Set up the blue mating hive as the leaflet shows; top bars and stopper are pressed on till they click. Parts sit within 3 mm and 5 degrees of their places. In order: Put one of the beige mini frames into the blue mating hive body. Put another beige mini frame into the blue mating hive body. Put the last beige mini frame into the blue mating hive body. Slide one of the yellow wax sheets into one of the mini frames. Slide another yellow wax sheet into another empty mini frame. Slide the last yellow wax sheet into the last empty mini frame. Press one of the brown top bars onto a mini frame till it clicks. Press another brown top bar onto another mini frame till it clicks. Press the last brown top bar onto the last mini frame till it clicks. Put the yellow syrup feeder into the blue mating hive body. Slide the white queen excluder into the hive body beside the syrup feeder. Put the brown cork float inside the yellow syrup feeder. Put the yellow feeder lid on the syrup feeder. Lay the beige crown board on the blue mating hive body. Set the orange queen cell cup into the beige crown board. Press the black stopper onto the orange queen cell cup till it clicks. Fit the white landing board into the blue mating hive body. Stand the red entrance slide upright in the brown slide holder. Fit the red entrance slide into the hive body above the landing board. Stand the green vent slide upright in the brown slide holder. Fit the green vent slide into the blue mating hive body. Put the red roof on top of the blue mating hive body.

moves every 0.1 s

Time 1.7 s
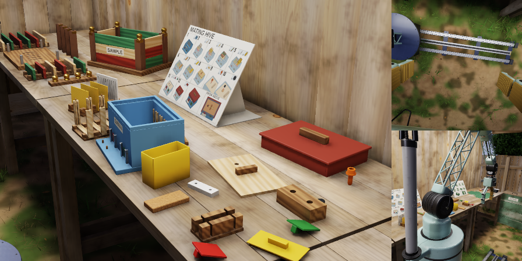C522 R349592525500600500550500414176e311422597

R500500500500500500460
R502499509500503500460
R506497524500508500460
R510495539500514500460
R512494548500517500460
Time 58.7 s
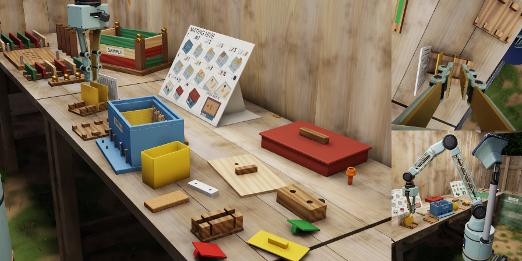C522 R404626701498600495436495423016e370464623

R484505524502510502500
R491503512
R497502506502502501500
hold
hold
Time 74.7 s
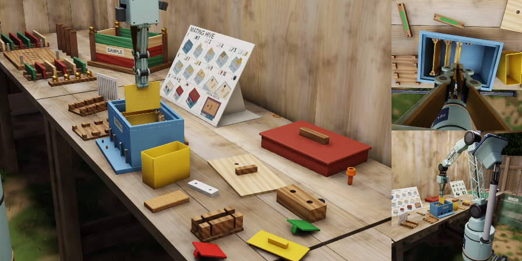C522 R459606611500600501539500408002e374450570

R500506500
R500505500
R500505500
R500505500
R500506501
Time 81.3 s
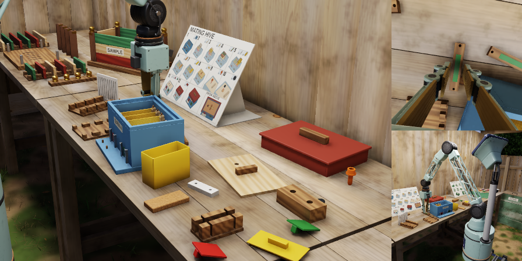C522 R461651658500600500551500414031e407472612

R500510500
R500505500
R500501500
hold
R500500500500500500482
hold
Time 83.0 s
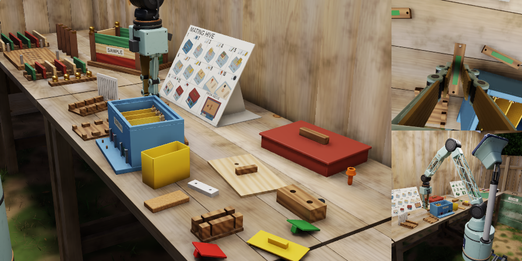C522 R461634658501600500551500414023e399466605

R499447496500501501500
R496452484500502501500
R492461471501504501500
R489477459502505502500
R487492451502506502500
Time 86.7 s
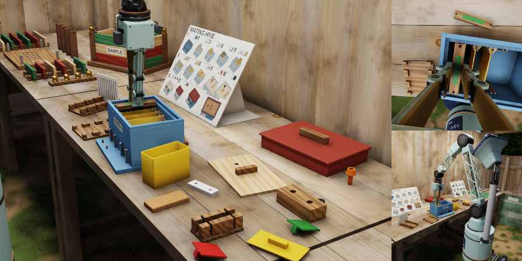C522 R452625628496600506539507408023e386455581

R500505500
R500505500
R500503500
hold
hold
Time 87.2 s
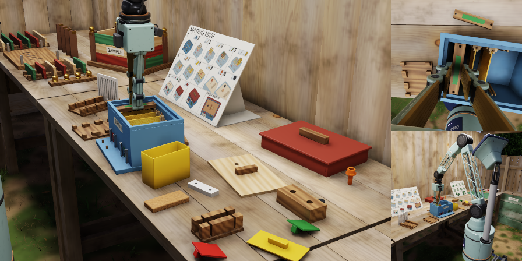C522 R452627628496600505539506408023e387455582

hold
R500503500
R500505500
R500506500
R500506500
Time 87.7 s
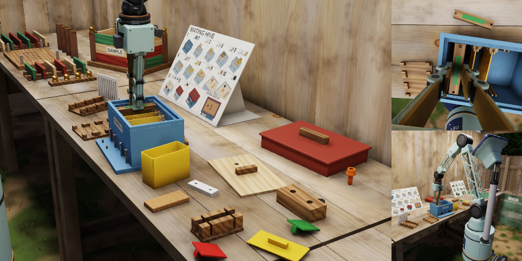C522 R452627628497600505539506408023e387455582

R500508500
R500509500
hold
hold
R500505500
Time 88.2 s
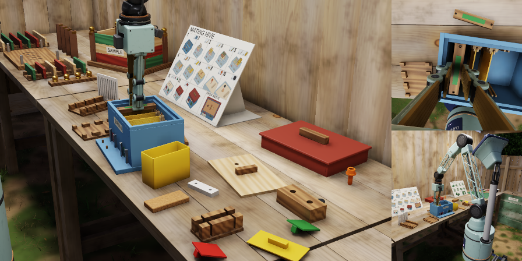C522 R452628628496600506539507408023e388456582

R500501500500500500510
R500501500500500500503
hold
R500500500
hold
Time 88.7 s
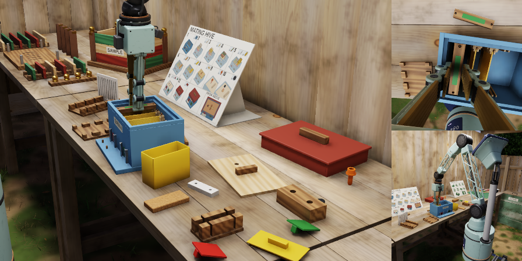C522 R452628628496600506539507408026e388456582

hold
hold
R500484500
R500469503500501500512
R500462514500506500500
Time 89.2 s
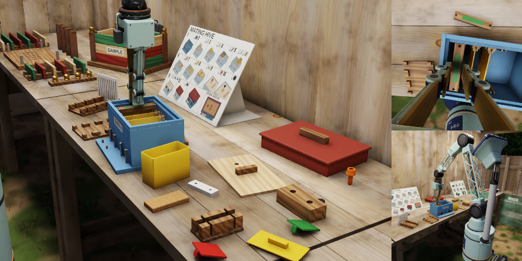C522 R452621628497600506539507408026e383454580

R502470528499512500500
R503488539498516501500
R503506544499518501500
R504519547500519501500
R502519546500520500500
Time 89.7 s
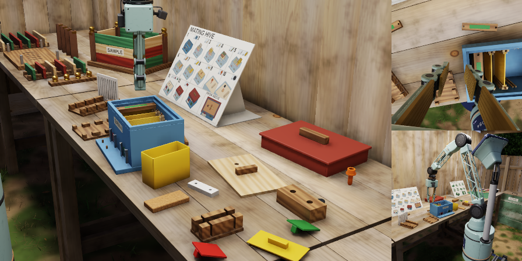C522 R454617647497600503512504401038e385456589

R503519547500520500500
R504520548501519500500
R503520547501519500500
R502520546501520499500
R503520547501520499500
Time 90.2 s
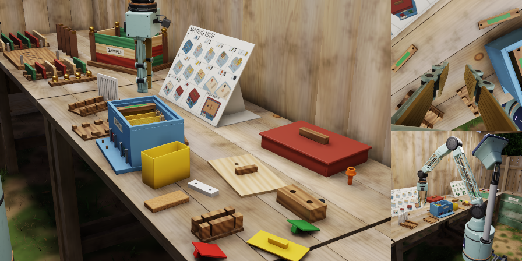C522 R455627671499600501476501403038e393465607

R503520546501519499500
R503520547501519499500
R503520547501519499500
R503520546501519500500
R503520546501519500500
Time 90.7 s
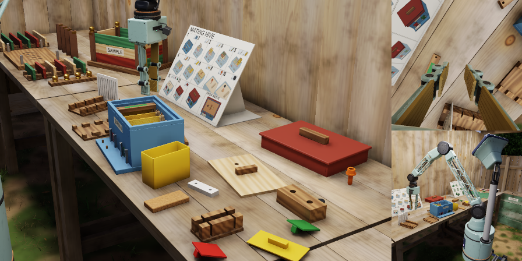C522 R457637695499600499445499417038e399476626

R503520545501519499500
R502518544502518499500
R502515535502515499500
R502511525502511499500
R501507514502506499500
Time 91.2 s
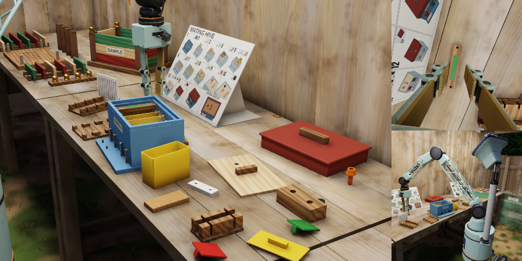C522 R458645714500600499423499436038e403487641

hold
hold
R500500500501500500500
hold
R500500500
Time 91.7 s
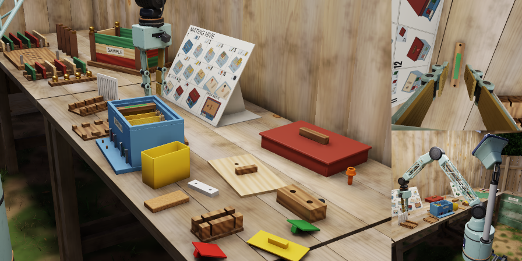C522 R458645716500600500422500437038e403487641

R500502499
R500509500
R499517500
R499520500
R500517500
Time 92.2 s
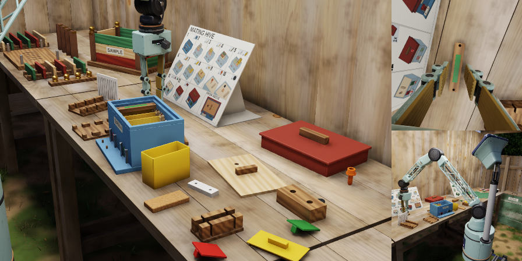C522 R458652715500600500422500437038e405490643

R501510501
R500505500
hold
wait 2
R500500500500500500475
hold
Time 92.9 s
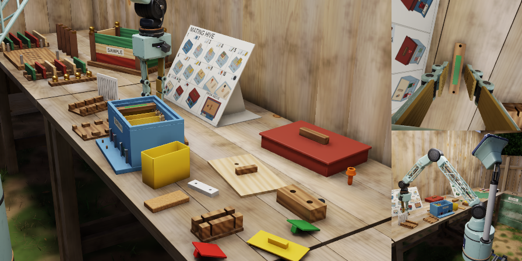C522 R458654715500600500422500437038e406491644

hold
hold
hold
hold
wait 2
R500485498500499500500
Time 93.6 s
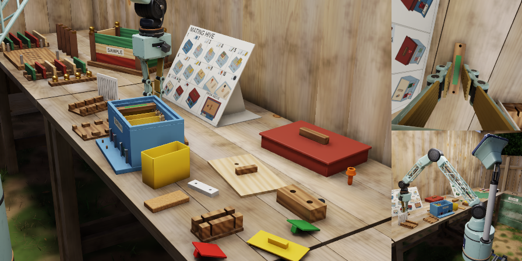C522 R458654715500600500422500437023e406491644

R500471493500497500500
R499463479500492500500
R500469466500487501500
R499475456499484501500
R499479453499482501500
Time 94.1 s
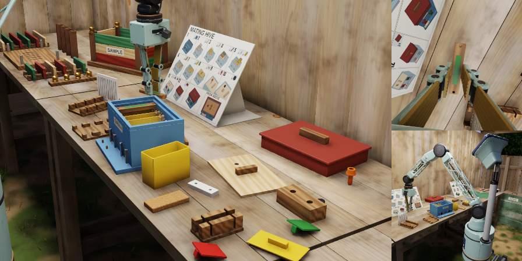C522 R458640705501600502432502427023e401479631

R499482453498482500500
R499481452498482501500
R499481452498482501500
R499482452498481501500
R499482452497481500500
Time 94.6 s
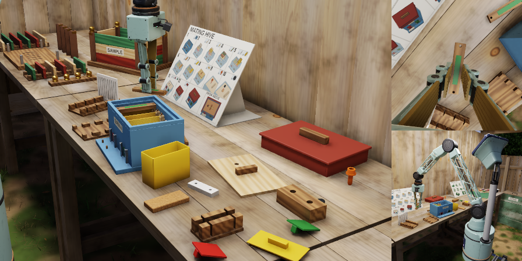C522 R457629678500600503462502407023e395467612

R499482452497482500500
R499481452498482500500
R500481452498482500500
R499481452498482500500
R499482453497481501500
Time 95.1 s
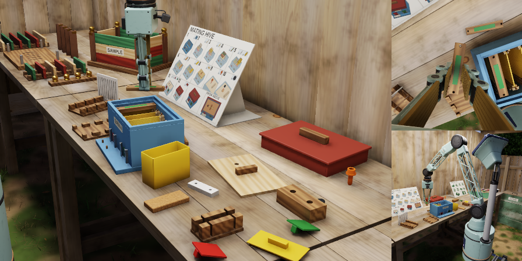C522 R457619653501600502494503400023e387458594

R499482452497481501500
R500482452498482500500
R499483452498482500500
R499487454498482500500
R500502459497484500500
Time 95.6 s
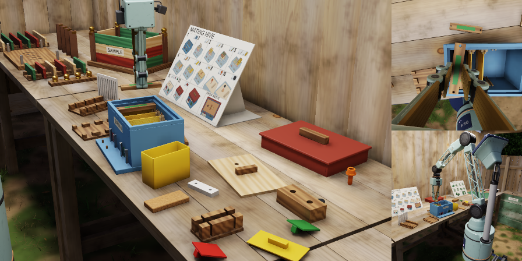C522 R456611629500600503528503404023e378452578

R500518467497487500500
R500526480
R500524492498497500500
R500514499
hold
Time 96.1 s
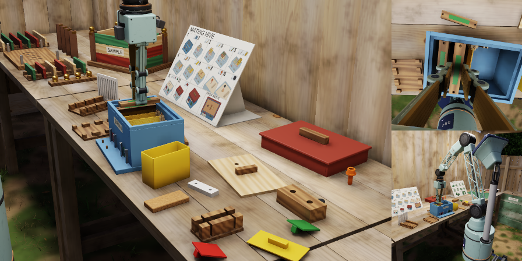C522 R456620619500600500540500408023e382453578

hold
hold
R500501500
R500503500
R499504500
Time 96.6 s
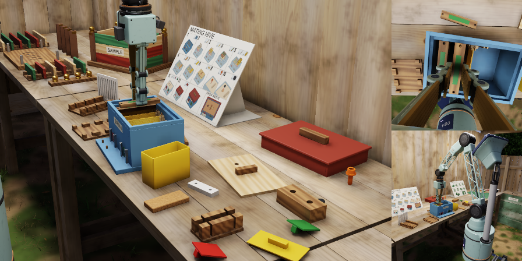C522 R456620619500600500540500408023e383453578

R499505500
R499505499
R500506500
R500505500
R500505500
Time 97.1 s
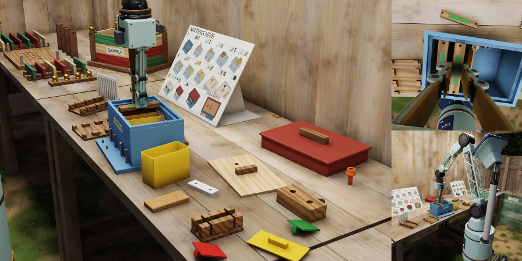C522 R456623619500600500540500408023e384454579

R500505500
R500505500
R501505500
R500505500
R500505500
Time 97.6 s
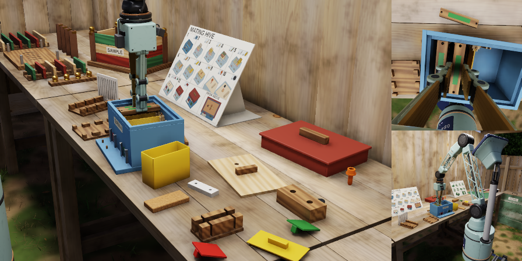C522 R456626619500600500540500408023e386455580

R500503500
hold
hold
R500502500
R500504500
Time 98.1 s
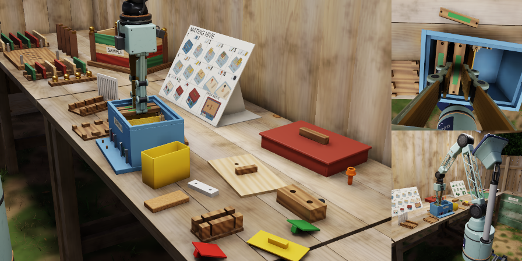C522 R456627619500600500540500408023e387455580

R501505500
R500507500
R500508500
R500510500
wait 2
R500505500
R500502500500500500510
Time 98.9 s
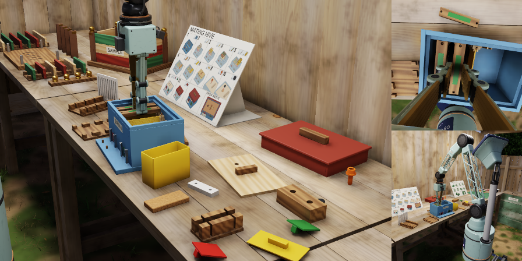C522 R456628619500600500540500408023e387455580

R500501500500500500503
R501501499
hold
hold
hold
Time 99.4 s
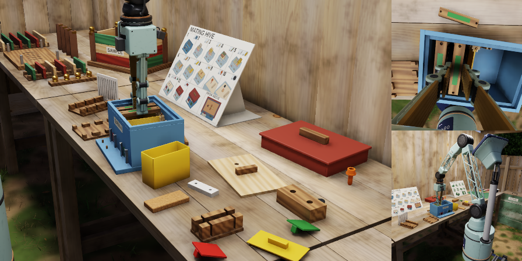C522 R456628619500600500540501408026e387455580

R501485501499499499500
R502473502500496499503
R506474504500490500500
R512487506500484501500
R515496508499481501500
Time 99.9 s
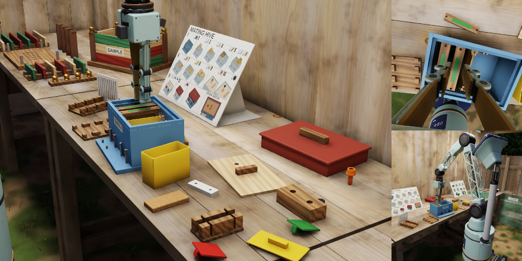C522 R458619620501600500548500413029e383453578

R513497507500481500500
R514499508500481500500
R514499507500481500500
R514499508500481500500
R514499508500481499500
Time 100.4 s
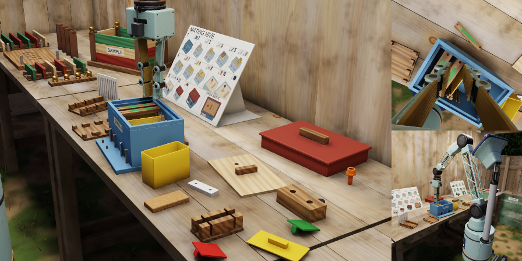C522 R466618624499600500578500437029e389456581

R514498508501481499500
R513499507501481500500
R514498507500481500500
R514499508500481499500
R514500508500481499500
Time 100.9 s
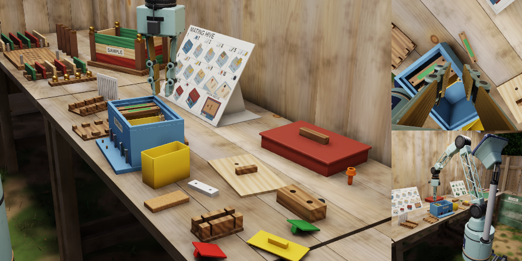C522 R473617629499600500595500468029e393458584

R514501507501481499500
R514503508501481500500
R513504507500481500500
R513508508500481499500
R514512508500481499500
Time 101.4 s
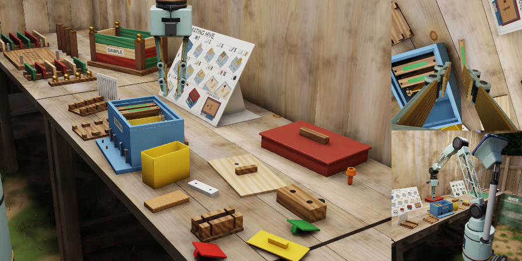C522 R480619633499600500600501503029e400461587

R513521507500482499500
R512533506501484500500
R507544504501490499500
R503548501
R500543501
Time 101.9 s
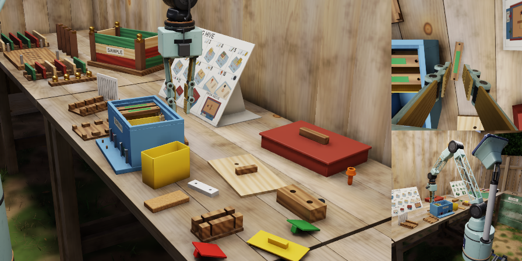C522 R485637635499600500597501526029e413469594

R500532500
R499517500
hold
hold
R500500500500500500500
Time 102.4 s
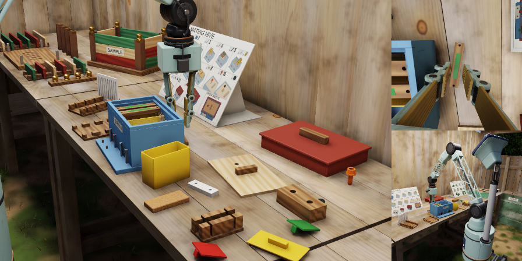C522 R485645635500600500597500525029e417472597

R500501500
R500507500
R500512499
R500511499
hold
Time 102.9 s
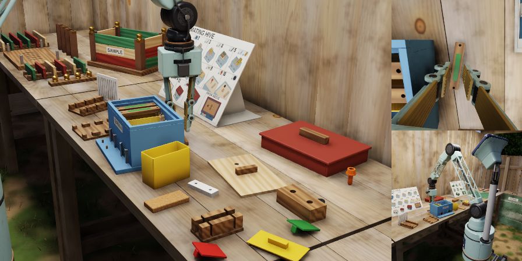C522 R485649635500600500597500525029e419474598

hold
hold
hold
R500502500
R500505500
R500506500
